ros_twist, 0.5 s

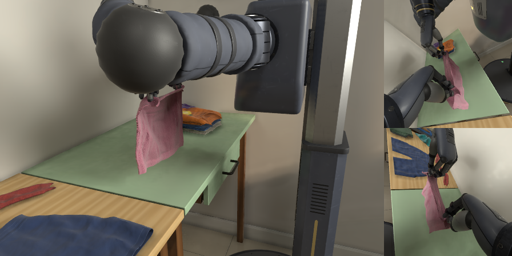R 309 50 1063, 0 0 -100, 71 70 0, 0, tips 10 51 119, 21 52 124, 2 60 126, -13 51 121, -27 52 109. L 309 218 1063, 0 0 -100, -20 98 0, 1, tips 15 -39 125, 21 -54 127, 4 -55 126, -13 -47 122, -28 -49 110. Base. Camera -75 823 1201, 39 -87 -31, -92 -40 -4

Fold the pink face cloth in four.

right_twist: {linear: {x: 0.016, y: 0.008, z: -0.042}, angular: {x: 0.00, y: 0.00, z: 0.00}}
right_gripper: {position: 0.000}
right_thumb: {thumb_x: 0.000, thumb_y: 0.000, thumb_z: 0.000}
right_index: {index_x: 0.000, index_y: 0.000, index_z: 0.000}
right_middle: {middle_x: 0.000, middle_y: 0.000, middle_z: 0.000}
right_ring: {ring_x: 0.000, ring_y: 0.000, ring_z: 0.000}
right_little: {little_x: 0.000, little_y: 0.000, little_z: 0.000}
left_twist: {linear: {x: 0.015, y: 0.007, z: -0.040}, angular: {x: 0.00, y: 0.00, z: 0.00}}
left_gripper: {position: 0.000}
left_thumb: {thumb_x: 0.000, thumb_y: 0.000, thumb_z: 0.000}
left_index: {index_x: 0.000, index_y: 0.000, index_z: 0.000}
left_middle: {middle_x: 0.000, middle_y: 0.000, middle_z: 0.000}
left_ring: {ring_x: 0.000, ring_y: 0.000, ring_z: 0.000}
left_little: {little_x: 0.000, little_y: 0.000, little_z: 0.000}
cmd_vel: {linear: {x: 0.000, y: 0.000}, angular: {z: 0.000}}
